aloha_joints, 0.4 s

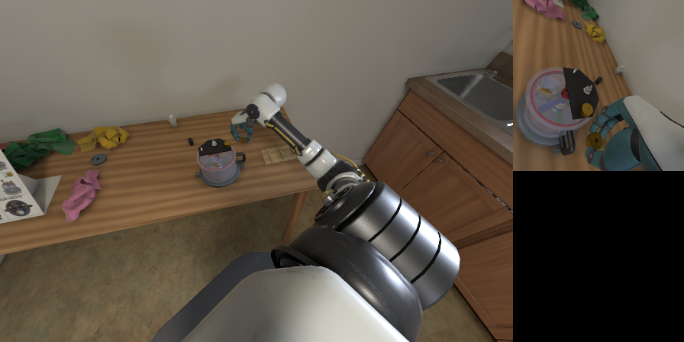R joints 15 43 103 53 -78 -9, 491 -398 163, -1 1 -100, 95 33 0, 18, tips 16 30 124, 24 63 125, 6 63 125, -10 43 56, -22 42 51. Torso joints 456. Base. Head -43 53. Camera 45 -57 690, 44 -41 -80, -68 -73 0
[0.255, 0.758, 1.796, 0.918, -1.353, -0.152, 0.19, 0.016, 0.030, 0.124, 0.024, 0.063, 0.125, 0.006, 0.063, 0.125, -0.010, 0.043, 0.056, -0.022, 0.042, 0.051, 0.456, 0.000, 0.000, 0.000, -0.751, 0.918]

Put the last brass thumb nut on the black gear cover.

[0.469, 0.585, 1.665, 0.952, -1.564, -0.482, 0.03, 0.016, 0.039, 0.122, 0.023, 0.057, 0.124, 0.006, 0.059, 0.124, -0.011, 0.043, 0.056, -0.022, 0.042, 0.051, 0.456, 0.000, 0.000, 0.000, -0.749, 0.919]
